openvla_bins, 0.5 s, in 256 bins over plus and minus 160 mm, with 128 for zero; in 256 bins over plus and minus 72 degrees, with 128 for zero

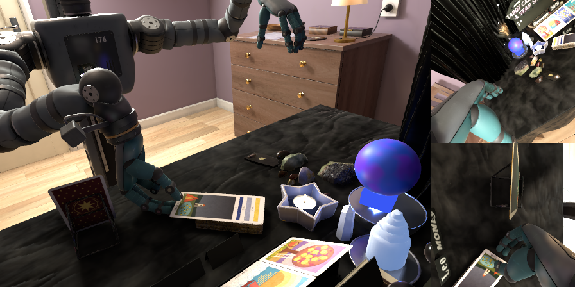R -80 102 508, 82 56 13, -55 69 48, 16, tips 15 31 124, 23 62 126, 6 62 126, -10 40 66, -22 39 60. L 156 -256 744, 7 89 46, -58 -34 75, 96, tips 15 12 123, 21 -106 124, 4 -106 125, -13 -107 122, -28 -104 102. Camera 346, -7 -89 -46

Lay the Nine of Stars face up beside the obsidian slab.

137 128 126 128 128 128 42 128 128 128 128 128 128 128 128 128 128 128 128 128 128 128 128 128 128 128 128 128 255 128 128 128 128 128 128 128 128 128 128 128 128 128 128 128
